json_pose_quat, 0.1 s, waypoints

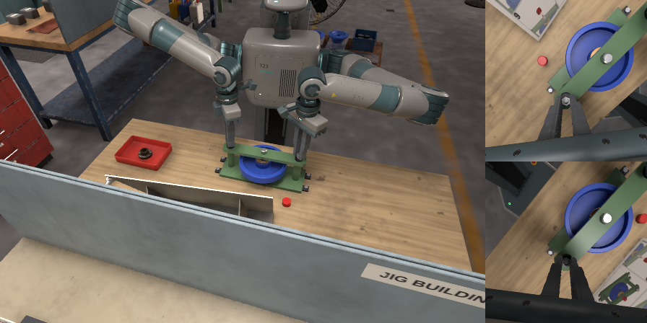R 476 -129 133, 0 0 -100, 89 45 0, 16. L 504 109 134, 0 0 -100, -70 -71 0, 16. Base. Camera 1251 54 813, -70 -13 -70, -17 99 -1
{"right": {"position": [0.476, -0.129, 0.133], "rotation": [0.000, -0.523, -0.852, -0.002], "gripper": 0.016}, "left": {"position": [0.504, 0.109, 0.134], "rotation": [0.001, 0.925, -0.379, -0.001], "gripper": 0.016}, "base": [0.000, 0.000, 0.000]}

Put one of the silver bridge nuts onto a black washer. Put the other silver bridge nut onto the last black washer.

{"right": {"position": [0.476, -0.129, 0.132], "rotation": [0.001, -0.519, -0.855, -0.002], "gripper": 0.028}, "left": {"position": [0.505, 0.109, 0.134], "rotation": [0.003, 0.928, -0.373, 0.001], "gripper": 0.027}}
